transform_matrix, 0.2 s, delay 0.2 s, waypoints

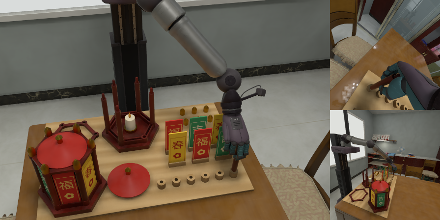R 725 261 915, 0 0 -100, 100 0 0, 13, tips 15 32 124, 23 62 125, 6 58 126, -10 40 66, -21 39 60. Base. Camera 1427 -115 1756, -74 15 -65, 19 98 0
matrix: 0.004 1.000 -0.001 0.725 1.000 -0.004 0.001 0.261 0.001 -0.001 -1.000 0.915; gripper: 0.013; thumb: 0.015 0.032 0.124; index: 0.023 0.062 0.125; middle: 0.006 0.058 0.126; ring: -0.010 0.040 0.066; little: -0.021 0.039 0.060
base: 0.000 0.000 0.000

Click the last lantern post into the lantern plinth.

matrix: 0.000 1.000 -0.002 0.744 1.000 0.000 0.000 0.159 0.000 -0.002 -1.000 0.962; gripper: 0.000; thumb: 0.016 0.042 0.122; index: 0.023 0.058 0.124; middle: 0.006 0.056 0.124; ring: -0.010 0.040 0.059; little: -0.020 0.039 0.055
base: 0.000 0.001 0.000
